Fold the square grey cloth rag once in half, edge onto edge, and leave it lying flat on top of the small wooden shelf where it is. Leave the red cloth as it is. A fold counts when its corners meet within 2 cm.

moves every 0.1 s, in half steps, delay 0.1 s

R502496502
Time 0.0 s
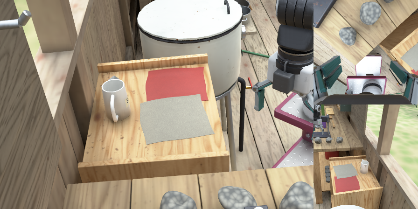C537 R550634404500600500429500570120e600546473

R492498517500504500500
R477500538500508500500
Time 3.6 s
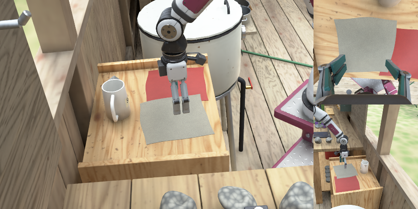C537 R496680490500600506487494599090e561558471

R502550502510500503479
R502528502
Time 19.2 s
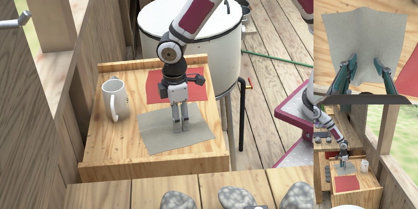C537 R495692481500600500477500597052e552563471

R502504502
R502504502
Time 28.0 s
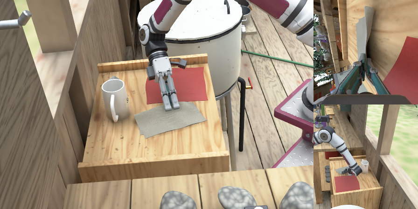C537 R491691498519557420487582555002e532589516

hold
hold
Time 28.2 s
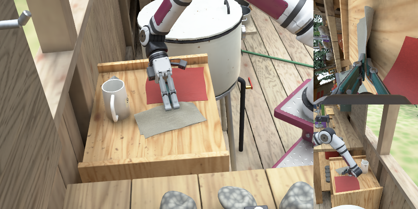C537 R491691498519555419487583554002e531591517

R502490504500500500510
R501482510504500500518
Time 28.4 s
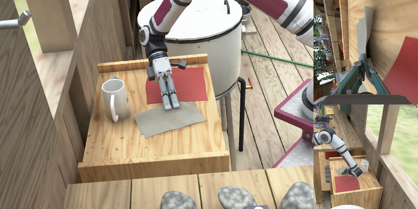C537 R491691498519556419487583554002e531591517

R498474520516500503500
R496470526527500508500
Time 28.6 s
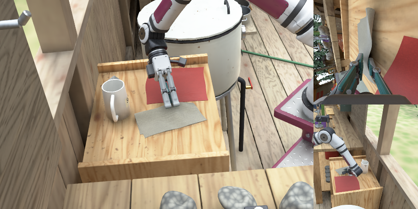C537 R490689499519558421487582556021e532590517

R492466523535500509500
R489462515537500509494
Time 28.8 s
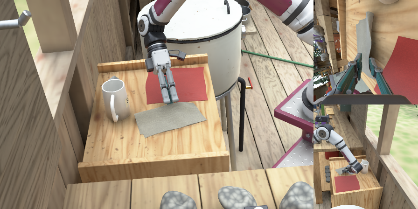C537 R490686502517567428485574565020e534585514

R480464496537500511500
R472468480535500513494
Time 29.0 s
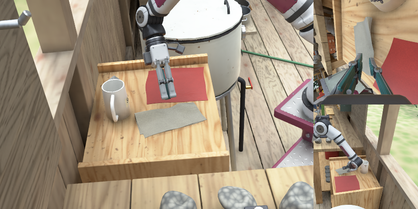C537 R488682503514577438482564575014e537579509

R461478461535500513500
R456486450535502515500
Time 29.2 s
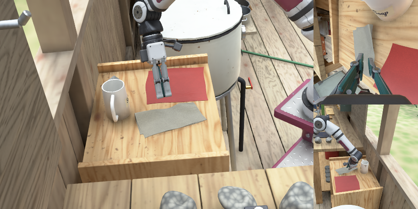C537 R484679500510585449479552583012e540574502

R459498444535502515500
R466506447535502513500
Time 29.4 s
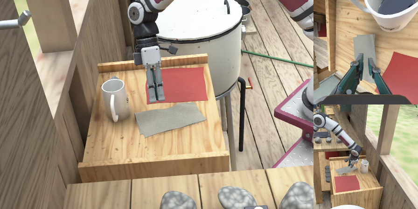C537 R479678495505592460477540589013e542570494

R474516448535502513500
R484522456535502511500
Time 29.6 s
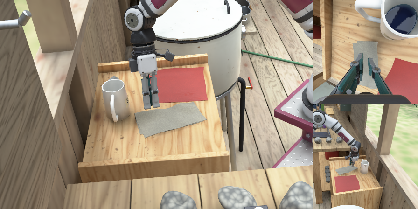C537 R475680489501596473476527593013e543569487

R494524475535502511500
R501522494533502509500
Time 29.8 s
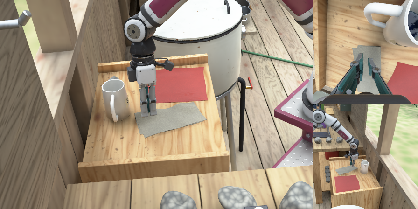C537 R473682485498598482476517596013e544568479

R499516510522502506500
R496512522
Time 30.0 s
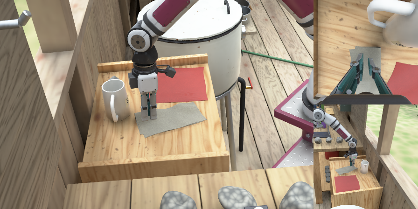C537 R473685484494600497477502597012e544568473

R495510532
R495510532
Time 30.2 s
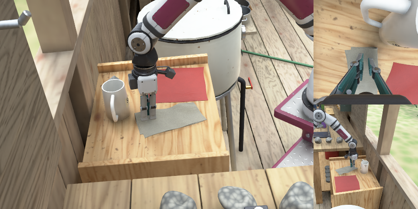C537 R472687487494600498477500597013e544569472

R494510528
R496510526
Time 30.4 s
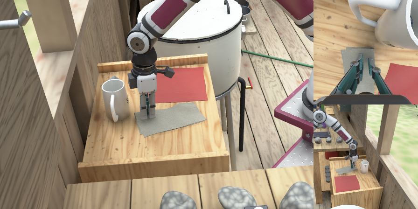C537 R472689491494600498477500597013e542570473

R496510522
R498508520
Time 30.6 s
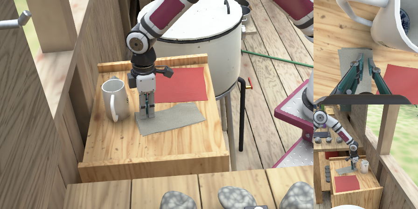C537 R471690493494600498477500597013e541571475

R499504514
R499500510
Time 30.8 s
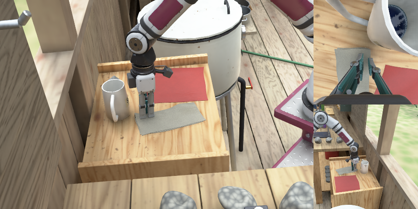C537 R471691495494600498477500597012e539572476

R499498508
hold
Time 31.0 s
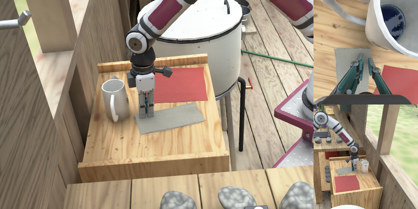C537 R470691496494600498477500597013e539572477

hold
hold
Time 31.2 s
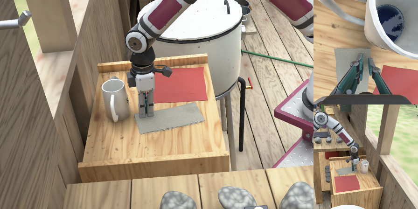C537 R470691496494600498477501597013e539573477

R504476502
R508454503500500500529
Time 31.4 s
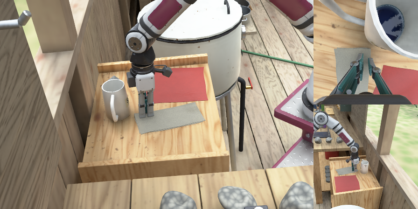C537 R470691496494600498477501597012e539573477

R518436500500500498500
R530428497502500496540
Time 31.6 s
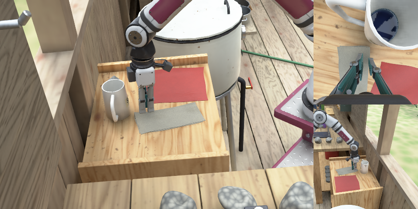C537 R471685497494600498477500597022e541570477

R547430490502500496540
R560438483500500496540
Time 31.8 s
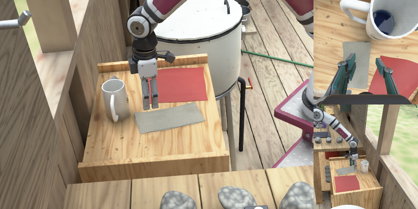C537 R475678496495600499477500597059e546566476

R568454478501500494536
R572464478503500494531
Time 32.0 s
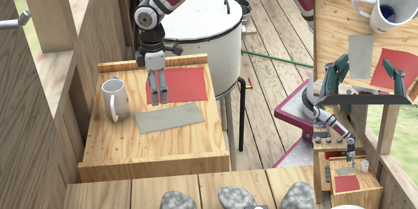C537 R482672494497600499477500597101e553561475

R564476479501500494500
R552484482
